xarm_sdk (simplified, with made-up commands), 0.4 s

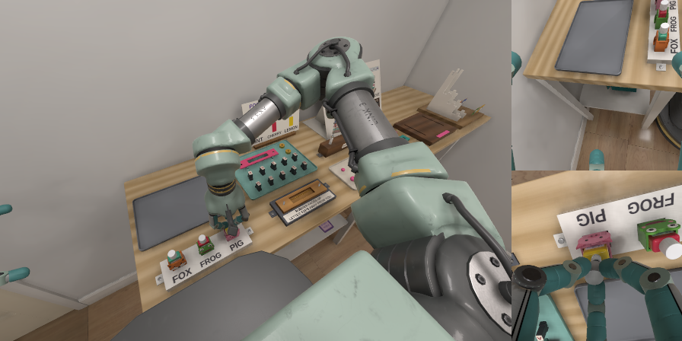R 362 -115 106, 1 0 -100, 69 73 0, 12, tips 0 -15 146, 10 6 146, -14 8 146. L 450 284 213, 28 -77 -57, -86 -47 21, 142, tips 0 82 147, 71 -41 147, -71 -41 147. Base. Camera 95 -40 579, 60 -36 -72, -51 -86 0
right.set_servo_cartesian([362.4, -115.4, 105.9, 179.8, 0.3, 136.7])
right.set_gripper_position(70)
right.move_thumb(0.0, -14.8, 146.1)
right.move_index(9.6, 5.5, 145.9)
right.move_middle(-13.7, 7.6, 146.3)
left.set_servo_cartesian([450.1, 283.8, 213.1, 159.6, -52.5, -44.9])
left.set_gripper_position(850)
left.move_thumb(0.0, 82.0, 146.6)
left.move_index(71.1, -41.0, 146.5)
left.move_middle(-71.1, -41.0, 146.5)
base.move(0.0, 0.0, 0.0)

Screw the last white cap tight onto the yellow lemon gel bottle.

right.set_servo_cartesian([362.5, -113.9, 100.9, 179.9, 0.2, 136.5])
right.set_gripper_position(0)
right.move_thumb(0.0, -2.9, 140.0)
right.move_index(-5.2, -1.7, 137.0)
right.move_middle(2.5, -3.1, 136.3)
left.set_servo_cartesian([449.9, 283.8, 213.2, 159.6, -52.5, -45.0])
